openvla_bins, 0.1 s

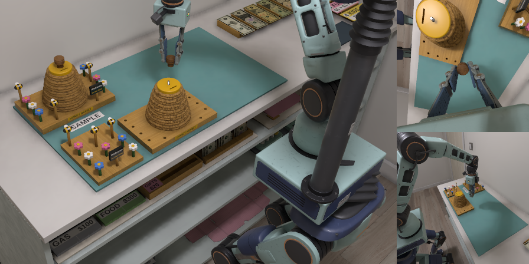R -84 -234 1528, -6 74 67, -97 -21 15, 28. Base. Camera 1021, 5 -74 -67

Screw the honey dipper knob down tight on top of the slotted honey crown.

129 131 119 129 118 118 32 128 128 128
